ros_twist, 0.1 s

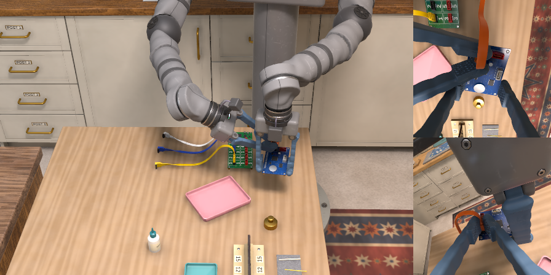R 640 66 132, -13 85 -51, 97 1 -23, 4. L 696 82 106, 0 0 -100, 1 100 0, 59. Camera 1806 173 1091, -76 -18 -63, -21 98 -3

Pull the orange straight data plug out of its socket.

right_twist: {linear: {x: 0.001, y: -0.001, z: 0.004}, angular: {x: 0.00, y: -0.06, z: 0.04}}
right_gripper: {position: 0.000}
left_twist: {linear: {x: 0.000, y: 0.001, z: 0.000}, angular: {x: 0.00, y: 0.00, z: 0.00}}
left_gripper: {position: 0.050}
